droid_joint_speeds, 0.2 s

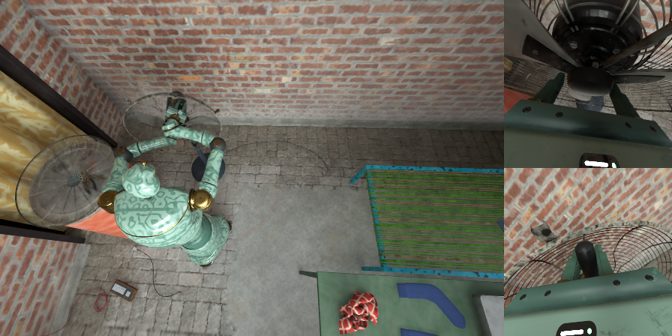R joints 101 18 -84 94 47 -106 -37, 655 -72 1294, 98 -16 -14, -21 -87 -45, 26. L joints 84 12 -91 81 60 -97 -73, 642 62 1022, 74 18 -65, 10 -98 -16, 83. Torso joints 372. Base. Camera -260 -539 2359, 40 3 -91, -1 -100 -4

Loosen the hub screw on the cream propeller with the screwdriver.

[0.00, 0.00, 0.00, 0.01, 0.00, 0.00, 0.00, 0.85, 0.00, -0.02, 0.00, 0.00, 0.01, -0.02, 0.01, 0.41, 0.000, 0.000, 0.000, 0.00]
